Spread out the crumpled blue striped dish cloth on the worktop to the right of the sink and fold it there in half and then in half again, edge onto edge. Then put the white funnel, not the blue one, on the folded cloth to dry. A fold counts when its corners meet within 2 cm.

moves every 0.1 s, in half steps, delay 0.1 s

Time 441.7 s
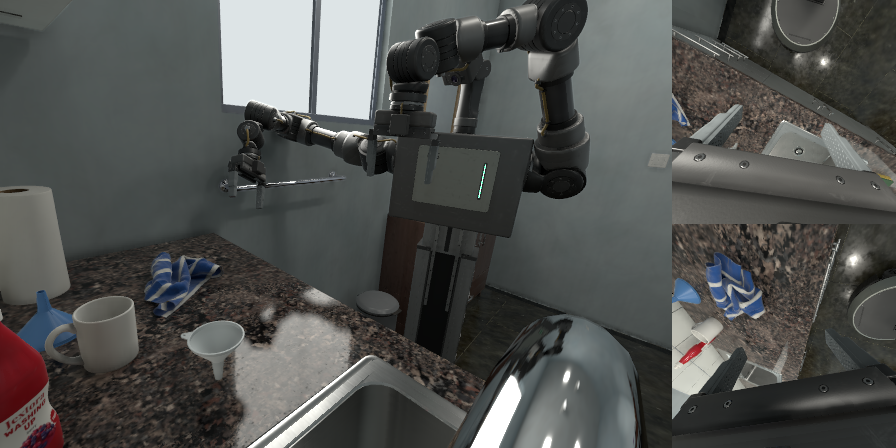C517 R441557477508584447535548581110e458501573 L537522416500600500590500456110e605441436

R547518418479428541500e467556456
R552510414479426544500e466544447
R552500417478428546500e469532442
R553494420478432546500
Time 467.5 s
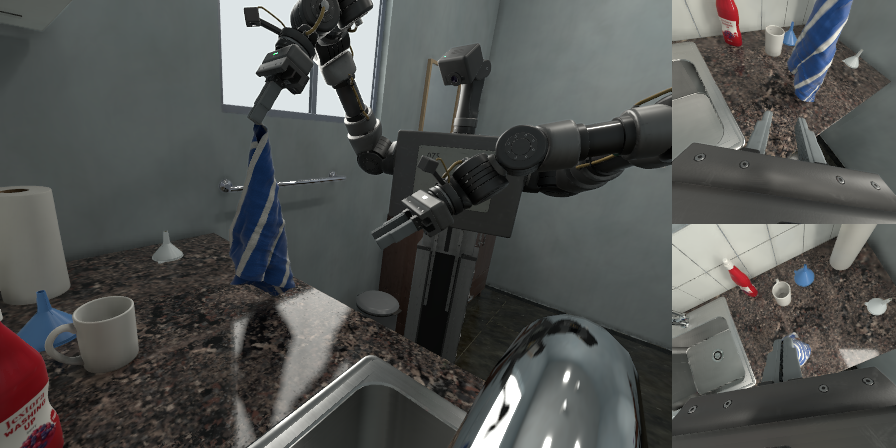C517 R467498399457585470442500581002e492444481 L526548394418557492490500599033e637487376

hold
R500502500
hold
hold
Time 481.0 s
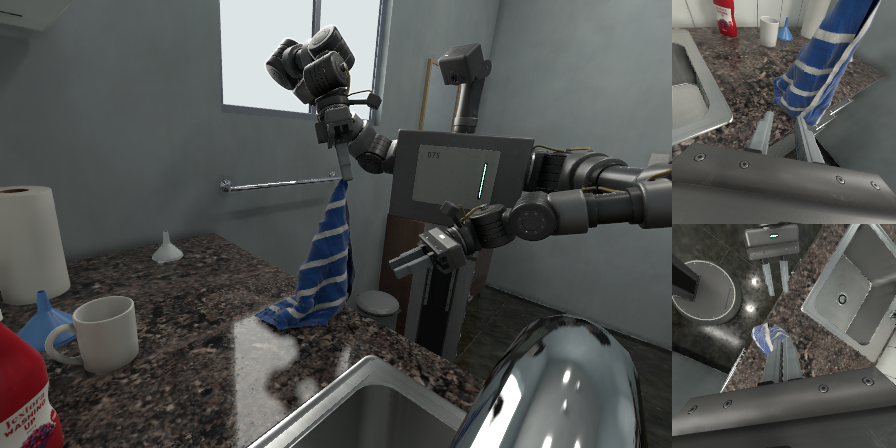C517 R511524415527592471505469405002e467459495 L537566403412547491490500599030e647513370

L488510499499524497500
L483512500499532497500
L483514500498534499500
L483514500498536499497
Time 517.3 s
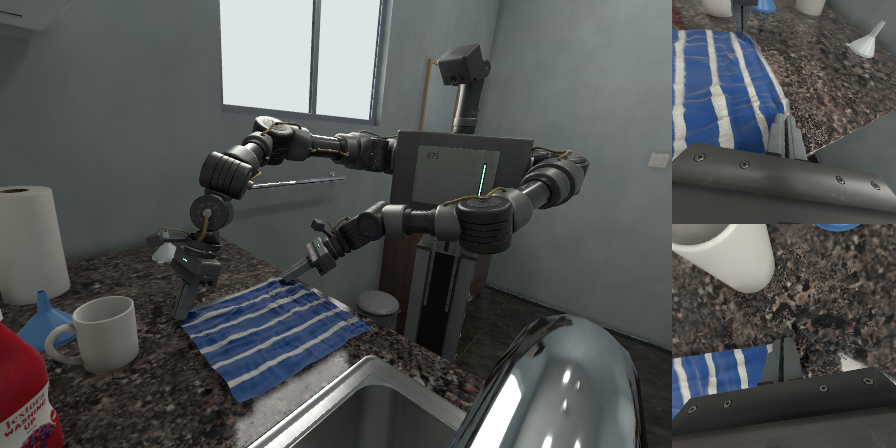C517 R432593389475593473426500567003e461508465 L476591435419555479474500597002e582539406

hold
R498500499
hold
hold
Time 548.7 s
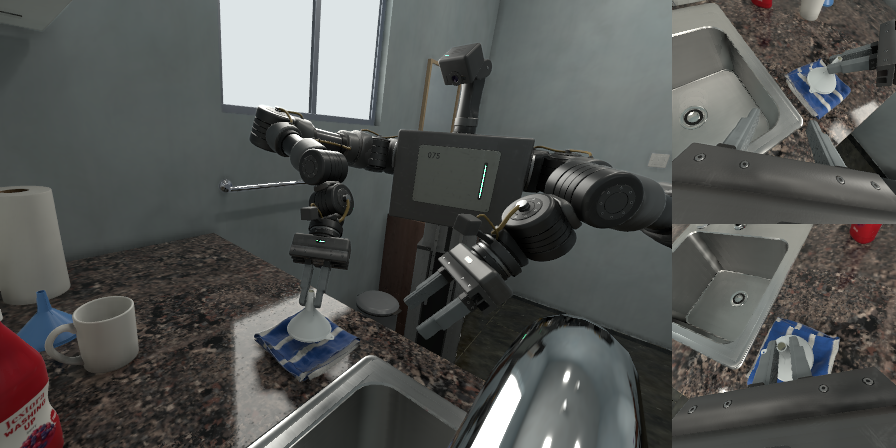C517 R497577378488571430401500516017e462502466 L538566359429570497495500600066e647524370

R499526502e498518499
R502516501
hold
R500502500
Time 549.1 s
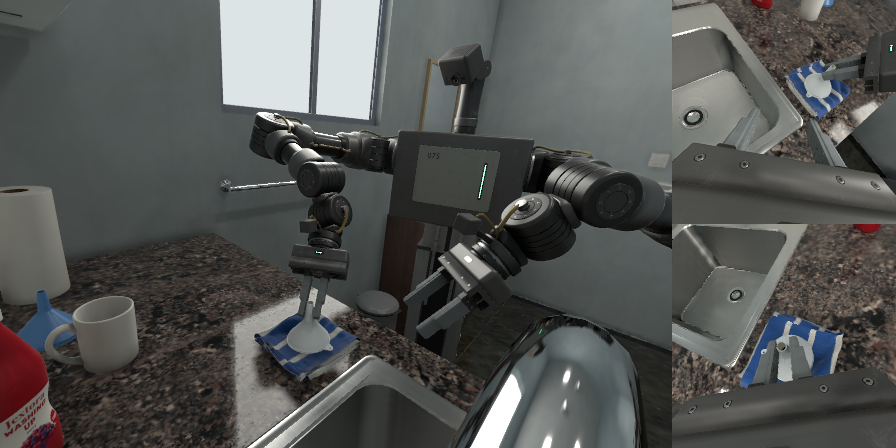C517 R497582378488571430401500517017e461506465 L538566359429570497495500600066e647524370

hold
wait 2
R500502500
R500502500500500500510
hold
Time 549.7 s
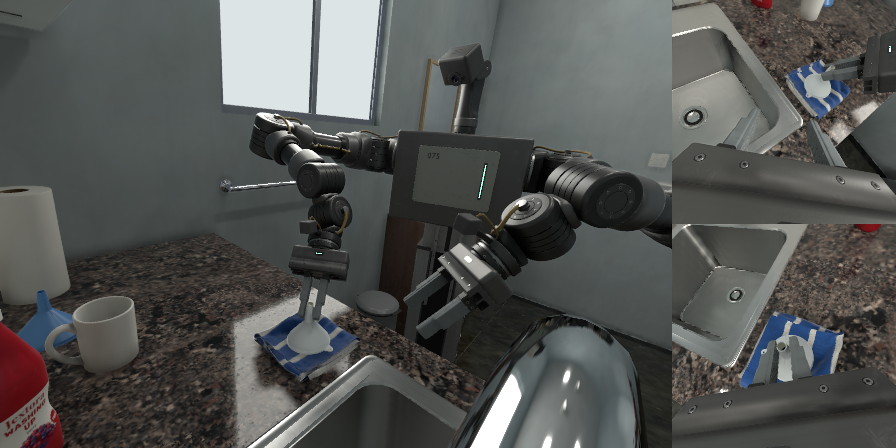C517 R497582378488571430401500517017e461506465 L538566359429570497495500600066e647524370

hold
hold
R502500501500500500514
R501498503
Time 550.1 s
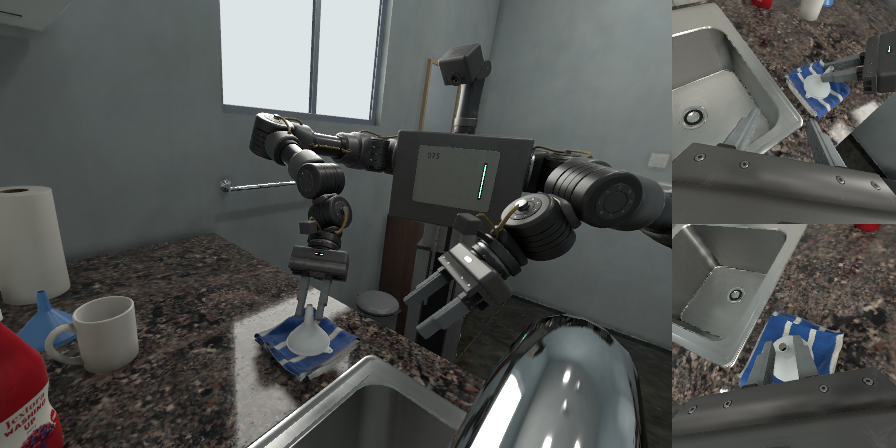C517 R497582378488571430401500517033e461507465 L538566359429570497495500600066e647524370

R499492504500500500504
R500472510
R503450517
R504426522
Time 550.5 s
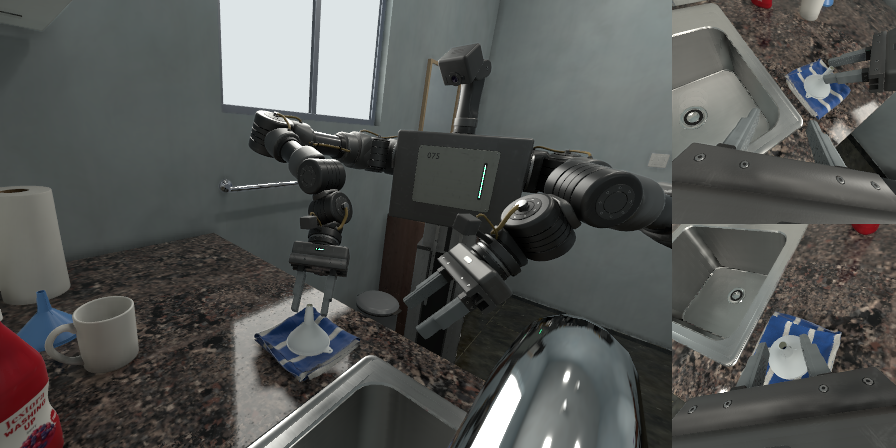C517 R497579380488571430401500517044e461505466 L538566359429571497495500600066e647524370

R506414523
R504414519e505432521
R503420514
R500452507
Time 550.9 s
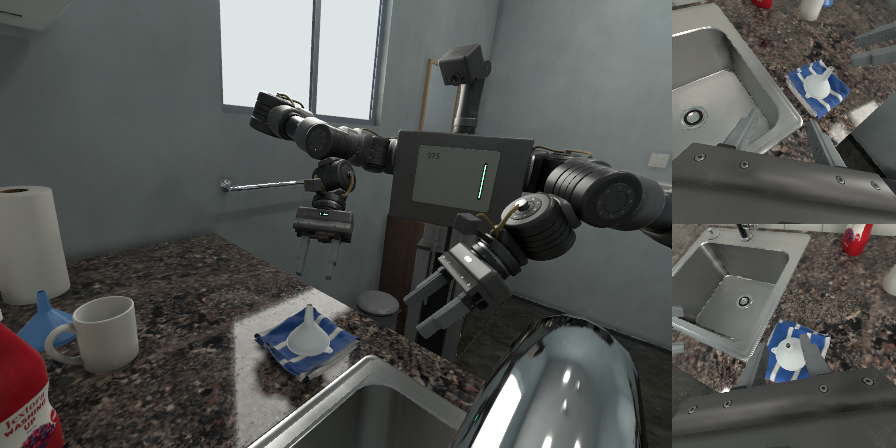C517 R498560384488571430401500517044e461490471 L538565359429570497495500600066e647524370

R501480503
L500500500
hold
hold
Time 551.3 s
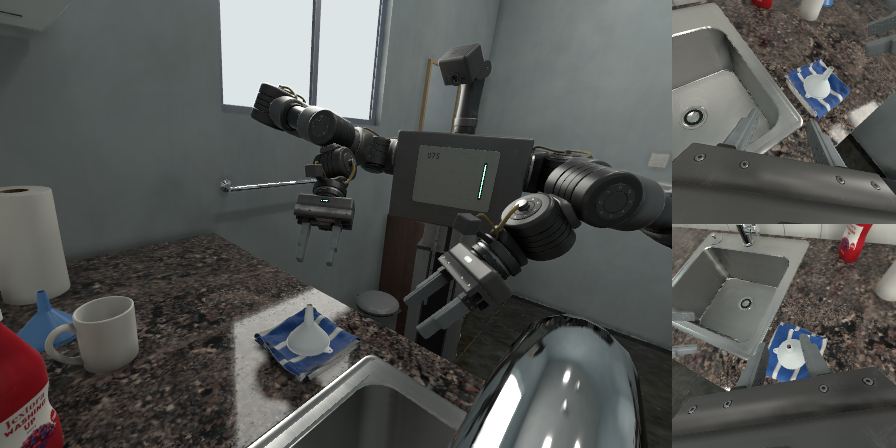C517 R498557385488571430401500517044e461488472 L538566359429570497495500600066e648524370

hold
hold
hold
hold
hold
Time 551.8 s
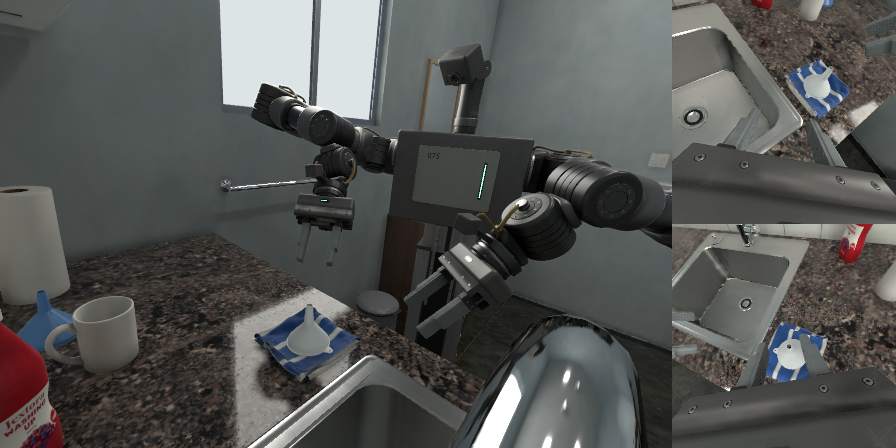C517 R498557385488571430401500517044e461488472 L538565359429570497495500600066e648524370

hold
hold
R500500500
hold
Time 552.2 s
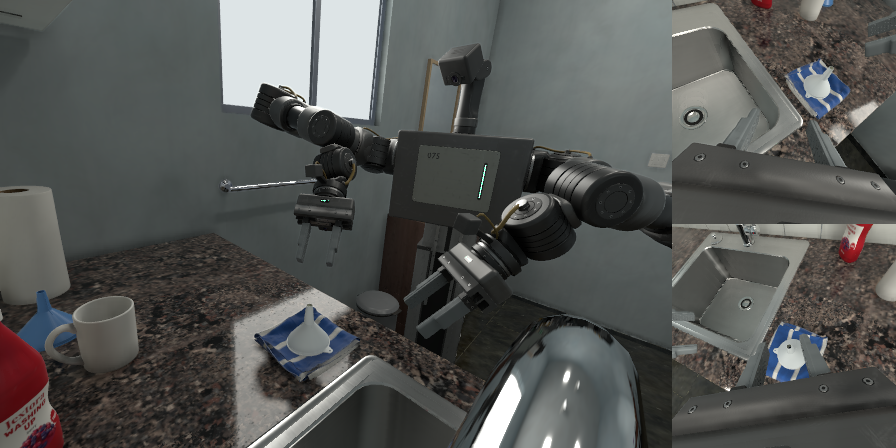C517 R498557385488571430401500517044e461489472 L538565359429570497495500600066e648524370

done
